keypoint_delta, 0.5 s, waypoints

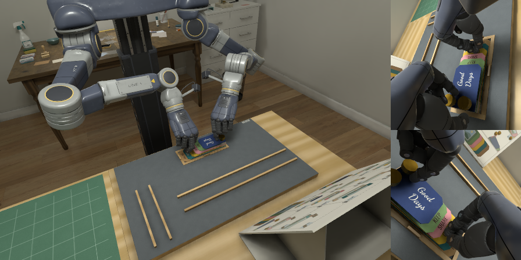R -59 526 578, -9 99 -5, 56 1 -83, 0, tips 15 41 124, 23 48 125, 6 49 125, -10 43 58, -21 41 52. L 53 508 633, 1 100 0, 46 -1 89, 18, tips 15 -25 124, 13 -74 128, 6 -43 74, -9 -40 66, -22 -39 60. Base. Camera 571, -4 61 79, 100 6 0

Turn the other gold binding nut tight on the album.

R499506500499500501499500502t501506498i499499499m500498499r500500500l500500500 L491501506495500488507500511t500495500i500515499m500500500r500501500l500500500 B500501500
